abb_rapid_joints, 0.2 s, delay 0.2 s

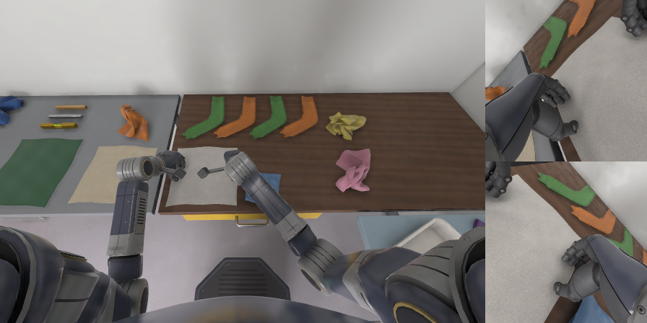R joints -24 17 -17 85 -14 -69 32, 471 41 819, 0 0 -100, 98 19 0, 40, tips 15 19 125, 21 74 125, 4 75 125, -12 75 121, -27 77 109. L joints 79 10 -73 99 19 -66 -15, 470 240 819, 0 -1 -100, -99 17 0, 40, tips 15 -19 124, 21 -74 125, 4 -74 125, -13 -75 121, -27 -77 109. Torso joints 622. Base. Head 0 57. Camera 102 1 1470, 54 0 -84, 0 -100 0
T_ROB_R: MoveAbsJ [-24.1,16.6,-16.8,85.4,-14.2,-69.3,32.0], vmax, fine, tool0;
T_ROB_R: g_MoveTo 40.1;
T_ROB_R: Set_thumb [14.9,19.1,124.6];
T_ROB_R: Set_index [21.1,73.9,125.2];
T_ROB_R: Set_middle [3.7,74.6,125.4];
T_ROB_R: Set_ring [-12.1,74.7,121.2];
T_ROB_R: Set_little [-27.4,76.6,109.1];
T_ROB_L: MoveAbsJ [79.1,9.8,-73.2,99.1,19.3,-65.9,-15.0], vmax, fine, tool0;
T_ROB_L: g_MoveTo 40.1;
T_ROB_L: Set_thumb [15.1,-19.2,124.0];
T_ROB_L: Set_index [20.8,-74.5,125.1];
T_ROB_L: Set_middle [4.3,-74.2,125.1];
T_ROB_L: Set_ring [-12.7,-75.4,121.4];
T_ROB_L: Set_little [-27.4,-77.1,109.1];
Set_torso [622.2];
Set_base [0.0,0.0,0.0];
Set_head [-0.1,57.4];

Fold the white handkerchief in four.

T_ROB_R: MoveAbsJ [-24.1,16.4,-16.8,85.2,-14.2,-69.0,32.1], vmax, fine, tool0;
T_ROB_R: g_MoveTo 40.3;
T_ROB_R: Set_thumb [14.8,19.4,124.6];
T_ROB_R: Set_middle [3.6,74.9,125.6];
T_ROB_R: Set_ring [-12.4,73.8,121.5];
T_ROB_R: Set_little [-27.3,76.7,109.0];
T_ROB_L: MoveAbsJ [79.1,9.7,-73.1,98.8,19.2,-65.6,-15.2], vmax, fine, tool0;
T_ROB_L: g_MoveTo 40.5;
T_ROB_L: Set_thumb [15.2,-18.9,124.1];
T_ROB_L: Set_index [20.8,-74.2,125.0];
T_ROB_L: Set_middle [4.3,-73.4,125.1];
T_ROB_L: Set_ring [-12.7,-75.2,121.4];
T_ROB_L: Set_little [-27.3,-77.2,109.1];
Set_base [-0.2,0.2,0.0];
